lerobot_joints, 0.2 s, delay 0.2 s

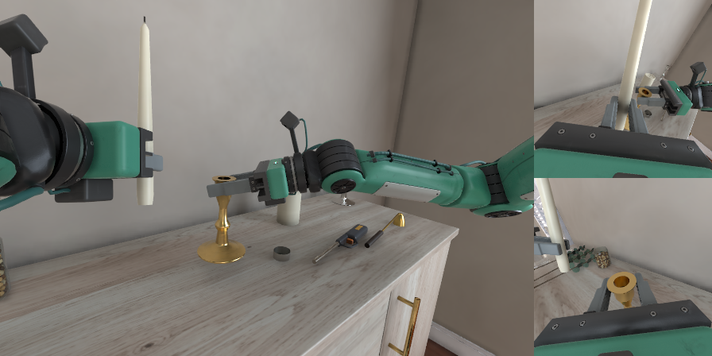R joints 41 48 -60 125 16 -30 43, 594 -71 177, 68 69 -24, 71 -70 0, 41. L joints 61 56 -77 132 -166 30 -114, 562 60 233, 63 -73 -25, -73 -67 12, 19. Torso joints 654. Camera 204 164 301, 73 -65 -22, -65 -75 6
{"right_j1.pos": 40.6, "right_j2.pos": 48.2, "right_j3.pos": -59.9, "right_j4.pos": 125.0, "right_j5.pos": 15.8, "right_j6.pos": -30.0, "right_j7.pos": 42.6, "right_grip.pos": 37, "left_j1.pos": 61.5, "left_j2.pos": 55.6, "left_j3.pos": -77.0, "left_j4.pos": 132.1, "left_j5.pos": -166.3, "left_j6.pos": 29.7, "left_j7.pos": -114.3, "left_grip.pos": 17, "t1.pos": 653.7}

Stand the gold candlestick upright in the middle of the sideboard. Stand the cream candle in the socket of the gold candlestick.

{"right_j1.pos": 45.5, "right_j2.pos": 36.8, "right_j3.pos": -67.2, "right_j4.pos": 116.8, "right_j5.pos": 17.8, "right_j6.pos": -28.1, "right_j7.pos": 37.6, "right_grip.pos": 0, "left_j1.pos": 46.1, "left_j2.pos": 56.1, "left_j3.pos": -61.9, "left_j4.pos": 127.2, "left_j5.pos": -165.7, "left_j6.pos": 13.4, "left_j7.pos": -127.9, "left_grip.pos": 0, "t1.pos": 653.6}
